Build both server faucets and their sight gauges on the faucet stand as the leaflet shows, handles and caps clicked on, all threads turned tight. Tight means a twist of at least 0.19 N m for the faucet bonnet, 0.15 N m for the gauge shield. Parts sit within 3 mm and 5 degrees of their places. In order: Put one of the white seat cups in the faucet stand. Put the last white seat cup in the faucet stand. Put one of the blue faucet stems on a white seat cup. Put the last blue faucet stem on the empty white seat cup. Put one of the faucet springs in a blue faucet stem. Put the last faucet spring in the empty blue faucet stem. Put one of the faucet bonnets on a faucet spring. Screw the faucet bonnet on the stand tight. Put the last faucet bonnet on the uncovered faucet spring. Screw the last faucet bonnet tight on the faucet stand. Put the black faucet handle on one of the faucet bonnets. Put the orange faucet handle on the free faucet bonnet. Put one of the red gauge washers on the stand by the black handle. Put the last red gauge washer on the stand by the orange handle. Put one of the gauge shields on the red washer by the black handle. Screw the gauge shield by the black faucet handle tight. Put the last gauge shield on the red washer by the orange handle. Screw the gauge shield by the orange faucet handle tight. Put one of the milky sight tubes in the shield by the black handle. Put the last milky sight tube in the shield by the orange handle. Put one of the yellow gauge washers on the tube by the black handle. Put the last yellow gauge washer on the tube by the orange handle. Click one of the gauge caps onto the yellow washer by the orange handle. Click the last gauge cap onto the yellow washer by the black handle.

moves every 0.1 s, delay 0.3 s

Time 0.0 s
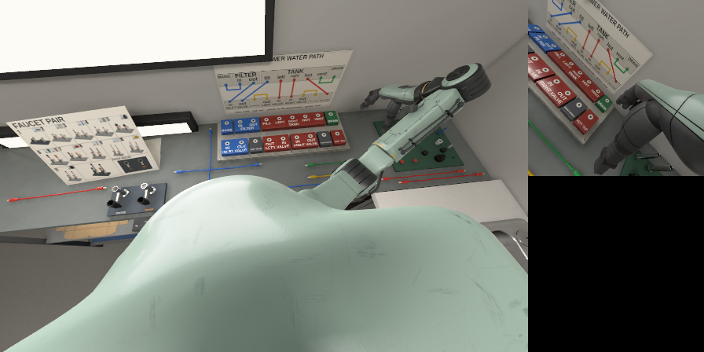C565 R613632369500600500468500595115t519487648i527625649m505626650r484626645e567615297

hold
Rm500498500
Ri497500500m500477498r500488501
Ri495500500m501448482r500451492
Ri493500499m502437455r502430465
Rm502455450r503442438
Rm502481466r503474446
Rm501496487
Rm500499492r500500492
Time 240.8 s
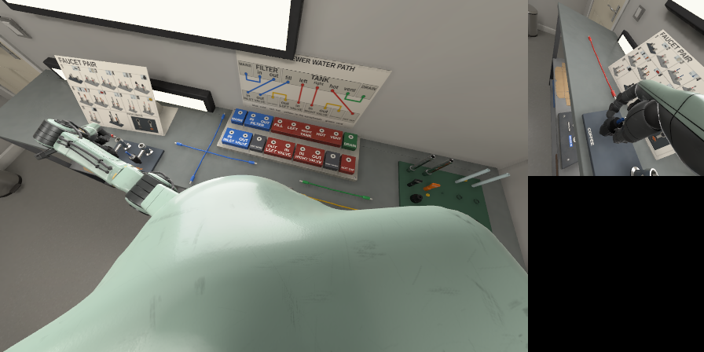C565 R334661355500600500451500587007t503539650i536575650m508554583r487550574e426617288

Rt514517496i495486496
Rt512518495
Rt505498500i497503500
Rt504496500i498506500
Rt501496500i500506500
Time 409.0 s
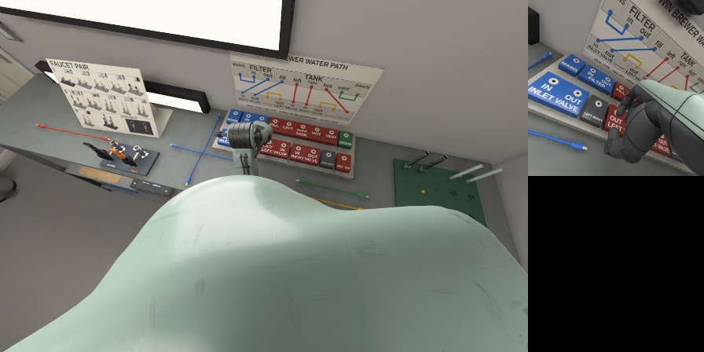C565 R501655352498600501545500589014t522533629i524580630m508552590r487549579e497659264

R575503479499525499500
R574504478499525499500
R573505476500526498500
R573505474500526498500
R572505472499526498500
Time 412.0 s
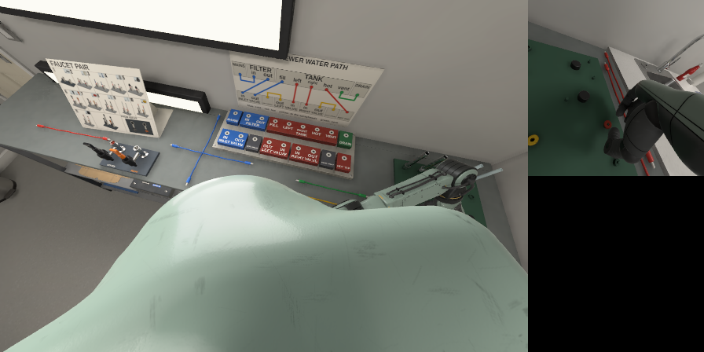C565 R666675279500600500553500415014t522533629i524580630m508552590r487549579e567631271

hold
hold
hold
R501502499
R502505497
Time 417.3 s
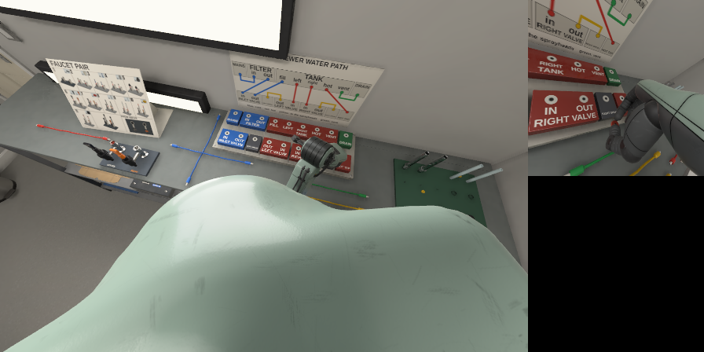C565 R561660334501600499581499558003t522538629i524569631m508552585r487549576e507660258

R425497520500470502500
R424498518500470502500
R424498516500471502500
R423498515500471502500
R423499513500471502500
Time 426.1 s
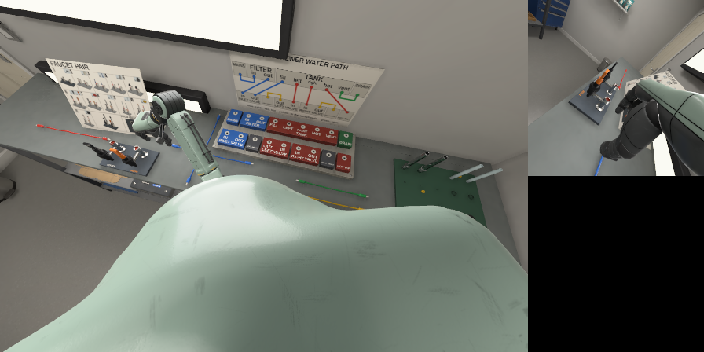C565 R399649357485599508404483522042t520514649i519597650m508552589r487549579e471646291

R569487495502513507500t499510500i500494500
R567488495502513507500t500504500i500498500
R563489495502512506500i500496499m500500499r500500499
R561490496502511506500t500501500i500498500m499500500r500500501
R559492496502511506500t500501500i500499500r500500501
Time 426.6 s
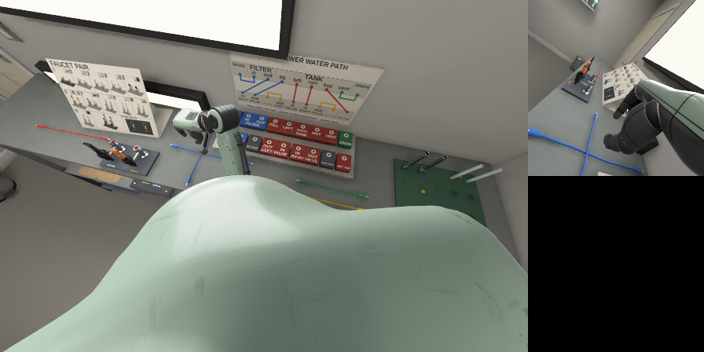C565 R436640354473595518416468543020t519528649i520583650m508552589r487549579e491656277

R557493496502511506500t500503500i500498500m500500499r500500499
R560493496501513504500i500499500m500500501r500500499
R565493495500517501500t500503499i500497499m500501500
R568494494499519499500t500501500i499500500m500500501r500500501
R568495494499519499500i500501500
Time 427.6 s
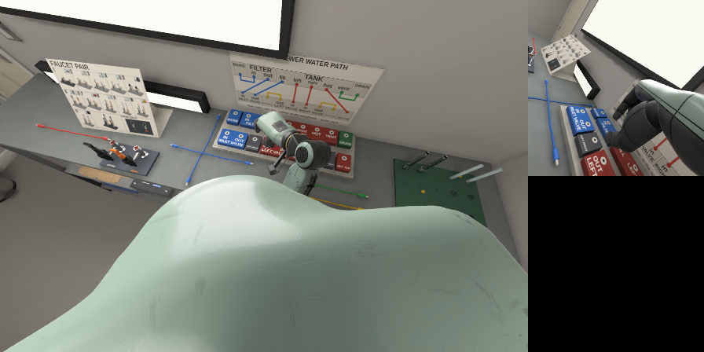C565 R506632348477589539457455578016t520532649i520581650m508552589r487549580e507660258

R570501494500520499500
R570501494499520499500
R570501495499520499500
R570502495498518499500
R570502496496517500500
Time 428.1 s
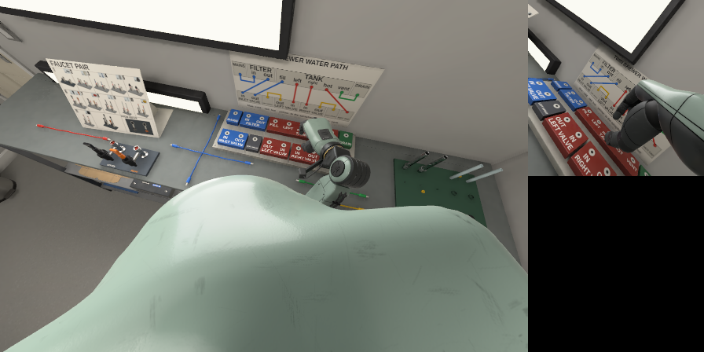C565 R544632344493589544488455589016t520532649i520581650m508552590r487549580e513660257

R571501496494516501500
R571501496493514502500
R571501496492514502500
R571501497492514502500
R571502497492513502500
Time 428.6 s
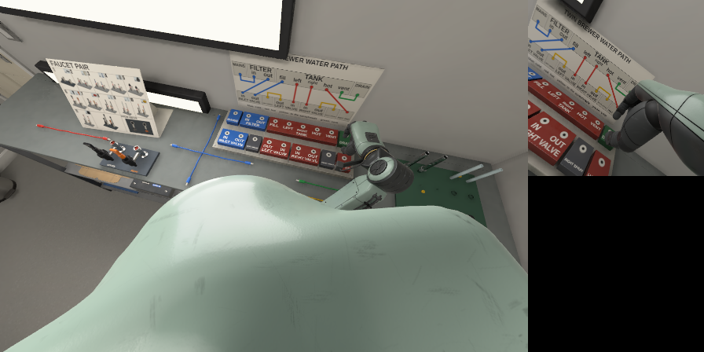C565 R583633341504592538517462591016t520532649i520581650m508552590r487549580e527656261

R572502496492513502500
R571502497492513502500
R571502497493513502500
R569501497493512502500
R565501496493512502500
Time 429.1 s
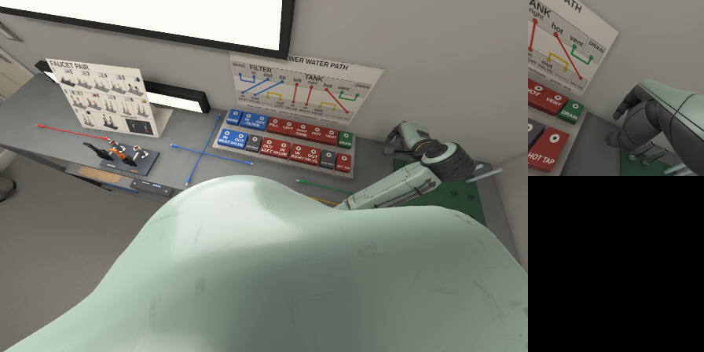C565 R621634338505597523541477588016t520532649i520581650m508552590r487549580e550645269

R561501497494511501500
R556501498494510500500
R551501498494509500500
R547501498495508501500
R543501498496508500500
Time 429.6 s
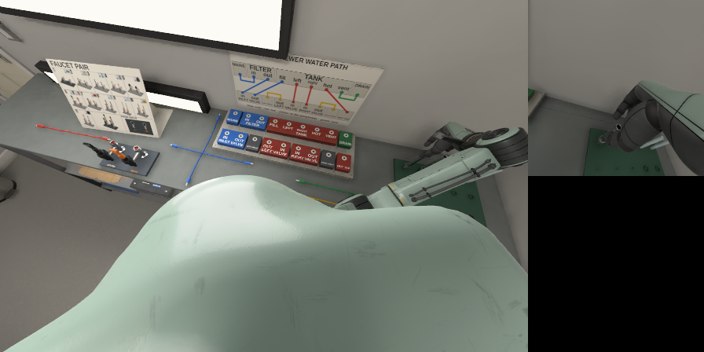C565 R656636335502599510559491580016t520532649i520581650m508552590r487549580e570626274

R537503498496507500500
R528506498497506500500
R516511499
R506514500
R501509500
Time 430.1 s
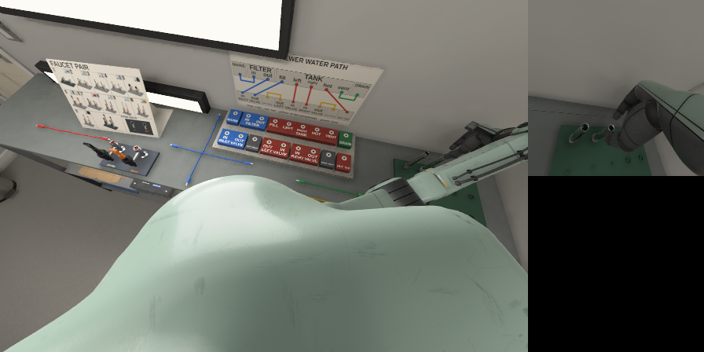C565 R679637333499600501570500571016t520532649i520581650m508552590r487549580e584606278

hold
hold
R501505501499500499500
R501510502
R501512502
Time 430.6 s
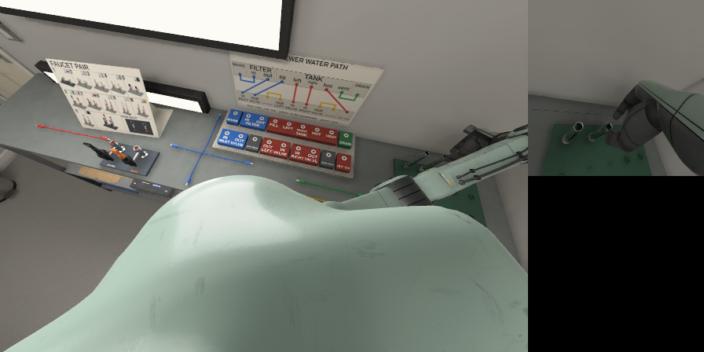C565 R682642333500600500572500570016t520532649i520581650m508552590r487549580e586603278

R501512502
R500512501
R499511500
R499509499
R500507500
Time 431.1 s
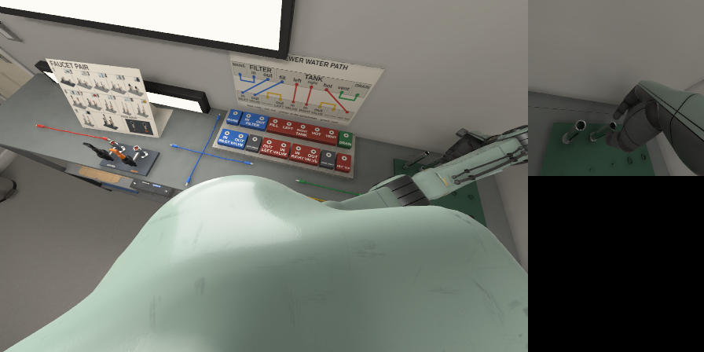C565 R683647334500600499571500570016t520532649i520581650m508552590r487549580e585603279

hold
hold
Rt500503500i500499500
Rt500506500i500496500
hold
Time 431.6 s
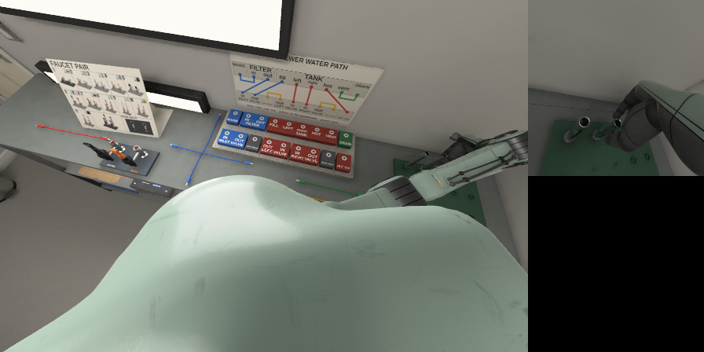C565 R683651334500600500572500570016t520532649i520581650m508552590r487549580e585604278

Rt500505500i500496500
Rt500505500i501496500
Rt500505500i501496500
Rt499505500i500496500
Rt500502499i500498499
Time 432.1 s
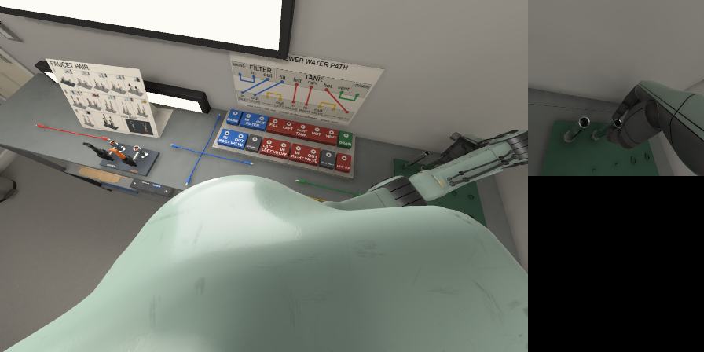C565 R683651334500600500572500570007t520538649i521577650m508552590r487549580e585604278

Rt501507498i501493498m500500497r500500498
Rt502512496i502489497m500499496r500500496
Rt502513495i502488496m500500496
Rt501514496i501487496m500500496r500500496
Rm500500496r500500497
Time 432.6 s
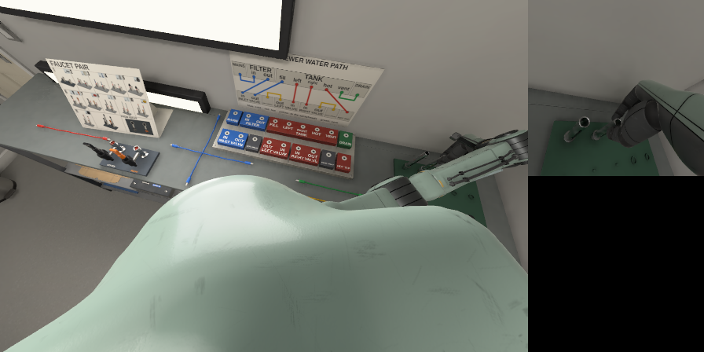C565 R683651334500600500572500570003t520541649i521574650m508552588r487549579e585604278

Rm500500496r500500497
Rt502513496i502487496m500500496r500501497
hold
R500496500m500500496r500501497
R500493500
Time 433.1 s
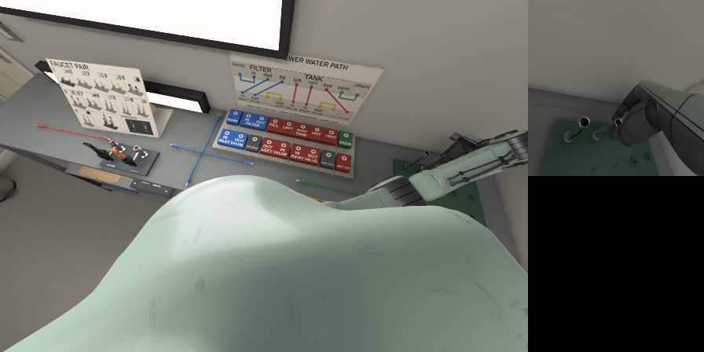C565 R683651334500600500572500570001t519542649i521574650m508552582r487549573e585604278

R500488500m500501497r500501497
R500485500
R500481500
R499479499t502514496i502486496m500501499r500501499
R497474500504500496500t502514495
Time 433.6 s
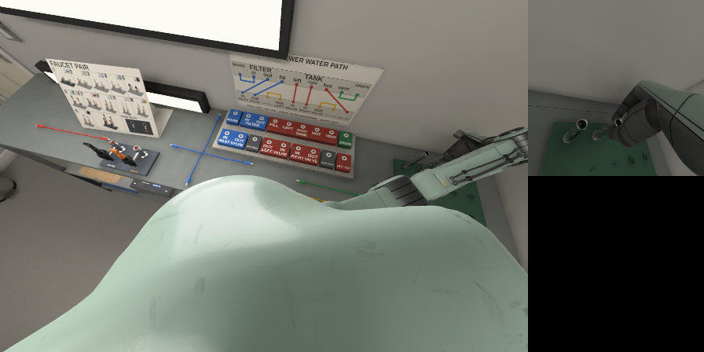C565 R683648334501600500572500570002t519542649i521574650m508553577r487550569e585604279

R494470500507500493500
R485473502508499493500
R475478506507498493500
R468483509506497494500
R463486511506497495500
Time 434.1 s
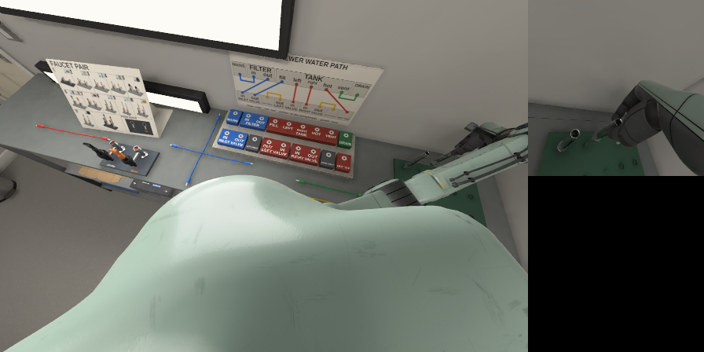C565 R681634334508599506571490570002t519543648i521574650m508554575r487552567e583607277

R452492515505496497500
R442496519504494498500
R434497522504494498500
R428498524504494498500
R423498525504493498500
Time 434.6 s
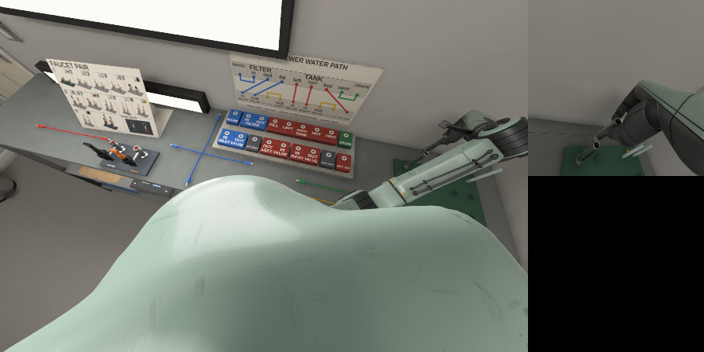C565 R660626341518597518565475572002t519543648i521574650m508554575r487552567e571625276

R421498525504492498500
R420498524504493498500
R420498523504493498500
R418498522504492498500
R418498520505492498500
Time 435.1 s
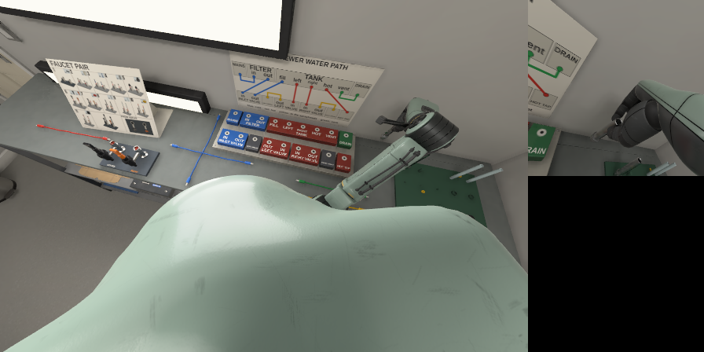C565 R620624355521594528554465576002t519543648i521574650m508554575r487552567e549642278

R418499518504493498500
R418499516503492499500
R419499514502491500500
R422500513501491500500
R426500511500492501500
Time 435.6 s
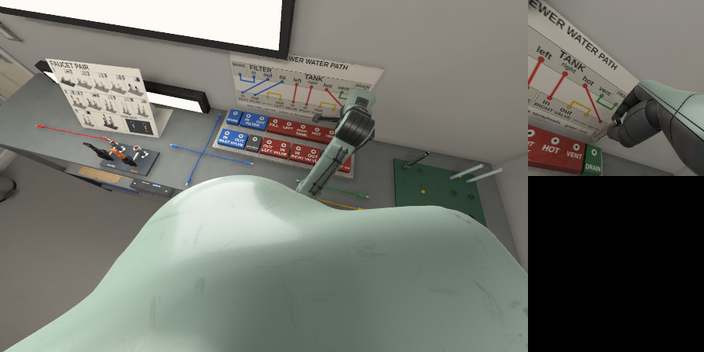C565 R576622366522590538542456579002t519543648i521574650m508554575r487552567e526652277

R427500509500492501500
R435500507500492501500
R461500504
hold
hold
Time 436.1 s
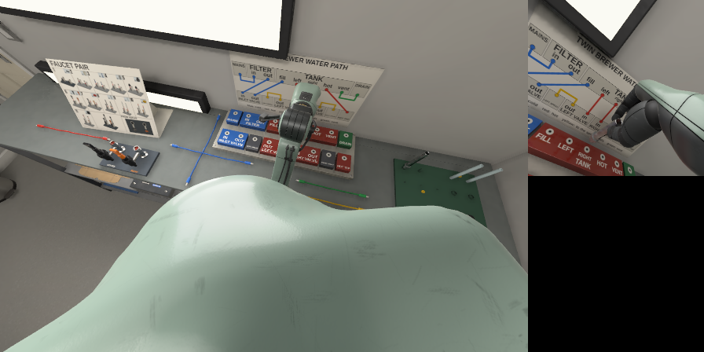C565 R535622372517589542530454584002t519543648i521574650m508554575r487552567e509656275

R502501500500499500500
R500500500
hold
hold
R495500500
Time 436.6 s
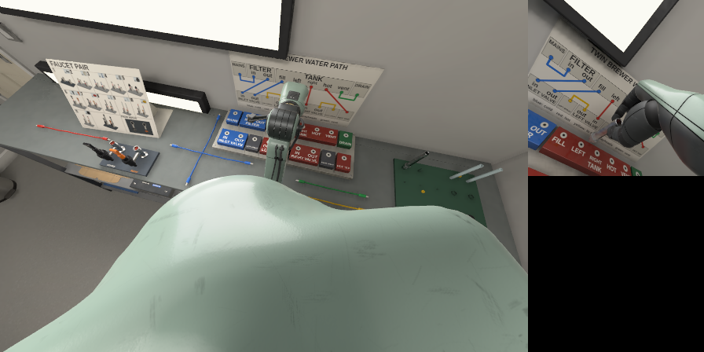C565 R528622373515589543527455585002t519543648i521574650m508554575r487552567e505656275

R471500502500497500500
R444500504500494500500
R431500504500493500500t503513496i503485495
R430500503501493500500
R431500502501493500500
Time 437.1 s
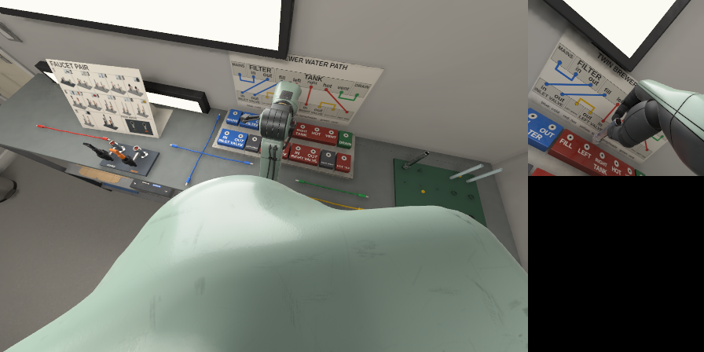C565 R519622374514589543525455586002t519543648i521574650m508554575r487552567e503657275

R431500501500492500500
R430500501500492501500
R426501500500492501500
R423501499500492500500
R421501498498492500500
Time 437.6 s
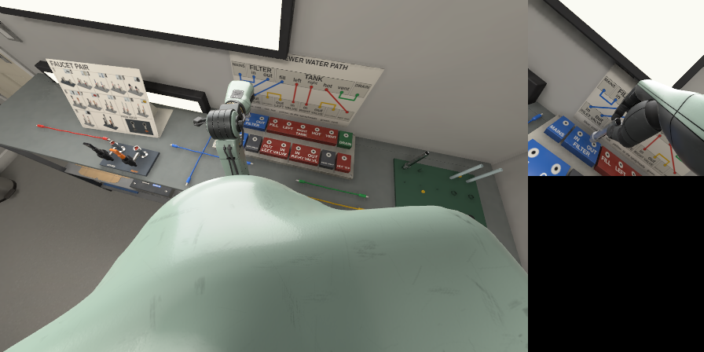C565 R481622376509589545513454588002t520543648i522574650m508554575r487552567e491656276

R419501497494492500500
R418501497492493500500
R418502497492493500500
R418502495492493500500
R419502494492494500500
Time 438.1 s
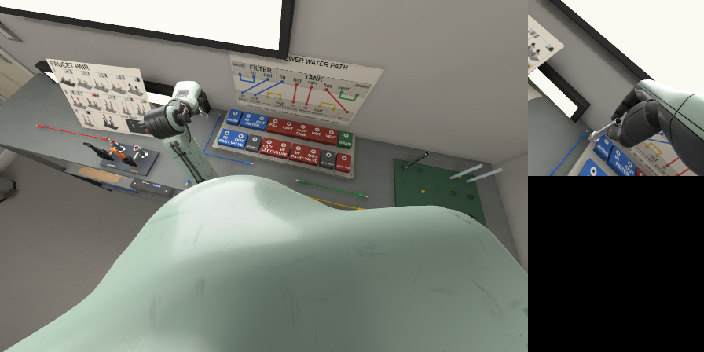C565 R437623375503591541500459591002t520543648i522574650m508554575r487552567e474652281

R420502493492494500500
R422502493492493500500
R426502493493494500500
R430502494494494501500
R435502494494494501500
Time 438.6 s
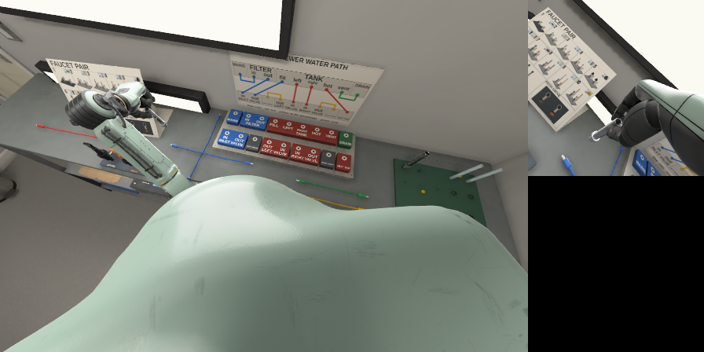C565 R392625372501596527489474596002t520543648i522574650m508554575r487552567e450638288

R442502495494495501500
R446501496495496501500
R451501497496496501500
R456502498496496501500
R463504498496497501500
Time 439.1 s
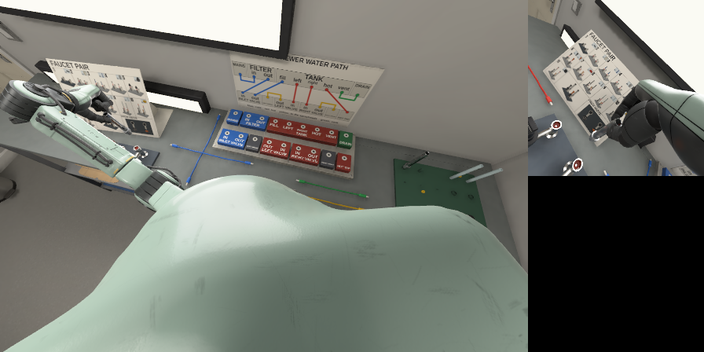C565 R355626368501599515479486597002t520543648i522574650m508554575r487552567e430619290

R469506499496498501500
R480511501496498500500
R492515502497499500500
R500512503498500501500
R502505502
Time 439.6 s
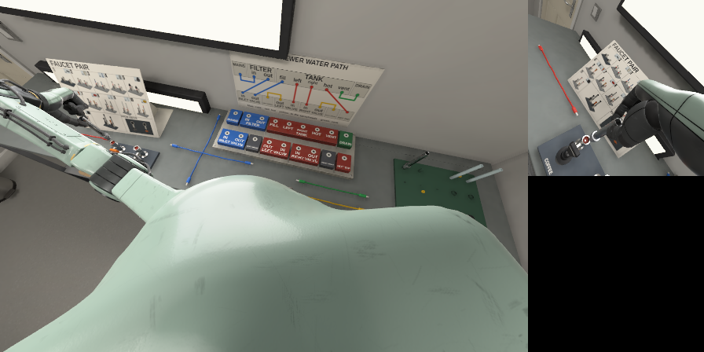C565 R333629365501600507474494596002t520543648i522574650m508554575r487552567e418599292

hold
hold
hold
R501501500501500499500
R501502500502500498500
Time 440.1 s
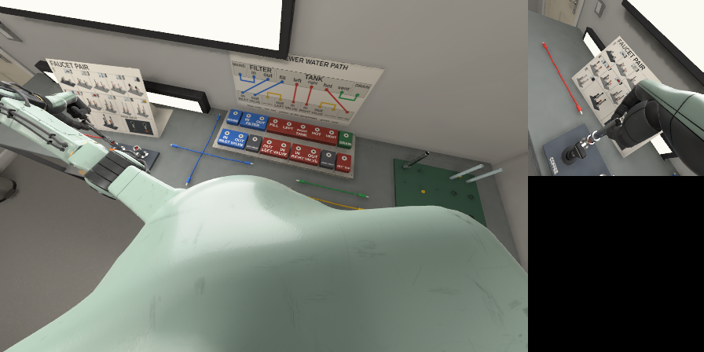C565 R332633366501600504474496596002t520543648i522574650m508554575r487552567e417596293

R501504499
R500505499
R500506500
R500504500
R501502500
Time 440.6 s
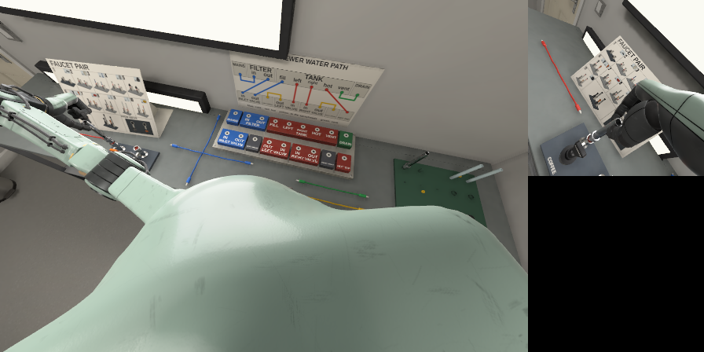C565 R333634366502600506474495596002t520543648i522574650m508554575r487552567e417597292

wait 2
Rt501506499i501494499m500500501
Rt500499500i500501500m500500502r500499502
Rt499496500i500505500m500500503r500499503
Rt497497500i503504500m500500503r500499503
Rt491500500i508500500m500500503r500500502
